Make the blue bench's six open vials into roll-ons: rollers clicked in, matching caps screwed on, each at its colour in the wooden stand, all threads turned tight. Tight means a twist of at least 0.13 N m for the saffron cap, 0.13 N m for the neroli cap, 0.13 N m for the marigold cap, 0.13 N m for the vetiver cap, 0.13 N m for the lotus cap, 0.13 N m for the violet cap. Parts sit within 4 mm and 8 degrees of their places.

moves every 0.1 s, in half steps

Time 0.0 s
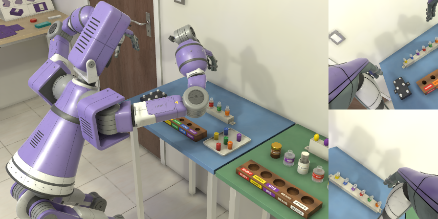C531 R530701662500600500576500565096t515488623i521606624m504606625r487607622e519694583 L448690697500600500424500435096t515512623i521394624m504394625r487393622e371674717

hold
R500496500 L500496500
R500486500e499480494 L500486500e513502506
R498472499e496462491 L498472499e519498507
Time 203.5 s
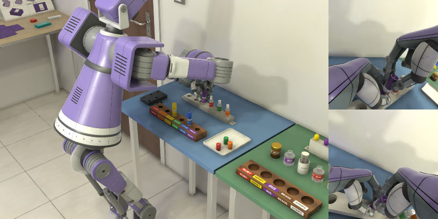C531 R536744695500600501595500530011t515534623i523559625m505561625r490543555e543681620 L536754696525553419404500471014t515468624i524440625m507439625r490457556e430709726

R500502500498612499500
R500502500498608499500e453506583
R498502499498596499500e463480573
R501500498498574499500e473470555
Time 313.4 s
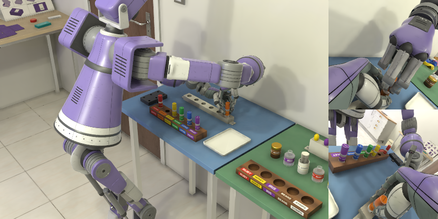C531 R561744665500600500410500544022t514528624i524565625m506565625r490540566e550674598 L561754666524553419404500471015t515471624i524441625m506441625r489457555e455710710

R501500498
hold
Rt501502500i500499500m500498500
Rt501505500i500496500m500495500
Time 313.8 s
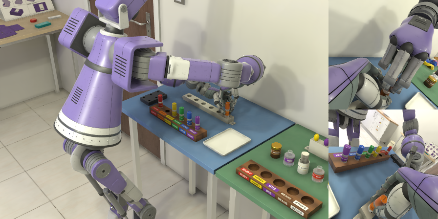C531 R561744665500600500410500543021t514529624i524565625m506565625r490540566e550674599 L561754666524553419404500471015t515471624i524441625m506441625r489457555e455710710

R500500503
Rt500504500i500496500m500495500
R500500500500504497500t500503499i500499500m500498499
R501500498501522498500t501513496i499495498m500494497r500500498
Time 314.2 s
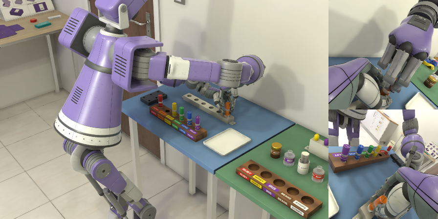C531 R561744665501600499410501543015t515532625i524562625m506561626r490540566e550673599 L561754666524553419404500471015t515470624i524441625m506441625r489457555e455710710

R503500497500546500500t502522492i498491497m499491495r500500497
R503502497500570500500t502524491i498489496m499489495
R501500498501586498500t503523491i498488496m499488495r500500497e499482419
R501500498501592498500r500500497
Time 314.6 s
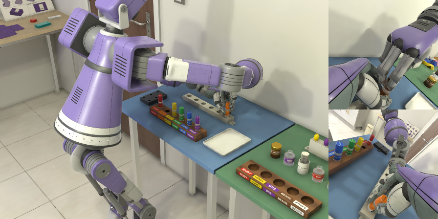C531 R561744665501600499438502578012t515535624i524562625m506561625r490540563e550672586 L561754666524553419404500471015t515470624i524440625m506440625r489457555e455710710

R500500497501592498500e495466437 Lt500493498m500507497
R500500497501580498500r500500497e497458456 Lt500492498i499504499m500508497
R500500497503564500500 Lt500491498i499505499
R501500498502558501500r500501497 Lm499509496
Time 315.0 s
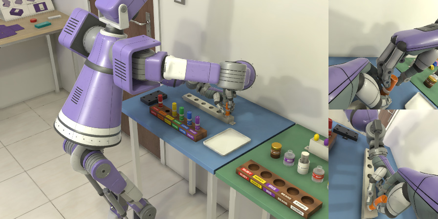C531 R561744664501600499489501599011t515535624i524561625m506561625r490540559e549664576 L561754666524553419404500471014t515469624i524440625m507440625r489457555e455710710

R498500499502558501500e497488487
R497502500500558500500e494516482 Lt501491498
R498502499500560500500r500501498e491540480
R501500498501564498500e490552484 Lt501494498i500502499m500506497
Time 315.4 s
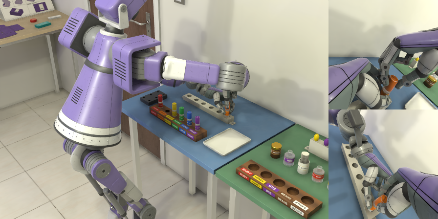C531 R560744664500600499529501596011t515535624i524561625m506561625r490542557e548666573 L560754666524553419404500471014t515470624i524441625m506440625r489457555e455710709

R503500500501570498500
R503500500501564498500
R502500501501536498500 Li499503499
Lt500493498i499504499m500508497
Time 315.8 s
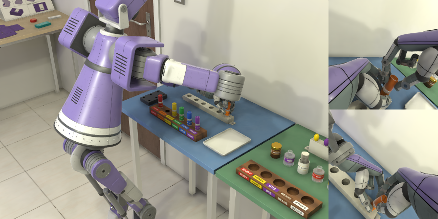C531 R561744664501600500564500577011t515535624i524561625m506561625r490542556e547673573 L561754666524553419404500471015t515469624i524440625m506440625r489457555e455710709

Lt500491498i499505499
hold
Rt504527488i497485494m499485493r500501500 Lt501484495i498508497m499512495r500501501
Rt504529487i497484494m499484492 Lt503473490i497514495m499517492
